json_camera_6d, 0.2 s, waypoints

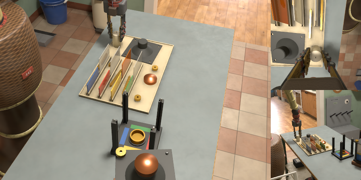R -87 -254 1360, -1 69 72, -97 -19 16, 37. Base. Camera 881, 2 -69 -72
{"arm": {"position": [-0.087, -0.254, 1.360], "rotation": [-0.250, 0.699, -0.670, -0.968, -0.190, 0.163], "gripper": 0.037}, "base": [0.000, 0.000, 0.000]}

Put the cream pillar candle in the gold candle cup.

{"arm": {"position": [-0.087, -0.254, 1.360], "rotation": [-0.250, 0.699, -0.670, -0.968, -0.190, 0.163], "gripper": 0.031}, "base": [0.000, 0.000, 0.000]}
